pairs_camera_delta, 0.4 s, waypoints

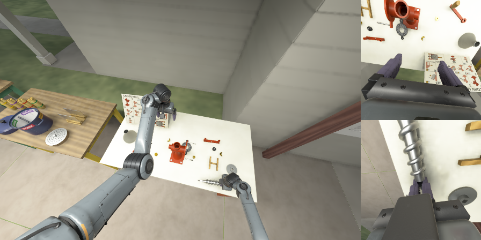R 313 478 896, 0 56 83, 14 -82 55, 12. L -88 -23 763, 0 53 85, -98 -19 12, 94. Base. Camera 1034, 0 -53 -85

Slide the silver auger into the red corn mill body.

R: position x=-34 y=-145 z=-53 rotation rx=+1.3 ry=+1.2 rz=+2.4 grip=-12 | L: position x=+0 y=+0 z=+0 | base forward=+0 left=+0 turn_left=+0.0
